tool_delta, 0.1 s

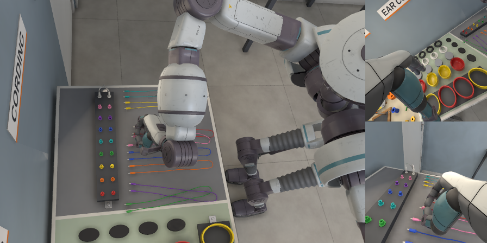R 38 1041 471, -43 90 6, -5 -8 100, 0, tips 24 47 134, 28 68 135, 9 55 80. L 377 815 -39, 0 100 0, 99 0 11, 119, tips 21 14 152, 30 -130 154, 6 -130 154. Base. Camera 1068, 17 87 46, 98 -19 0

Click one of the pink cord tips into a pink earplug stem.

R505501490500500499500t500504498i501497498m500500500 L500500500 B500500500
